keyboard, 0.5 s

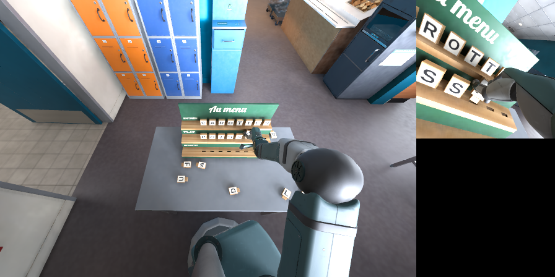R 252 704 457, -4 94 35, 27 -32 91, 0, tips 52 61 110, 21 42 64, 4 51 120. Base. Head 70 58. Camera 828, 0 84 54, 100 0 0

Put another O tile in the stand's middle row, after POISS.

> d4 f6 w5
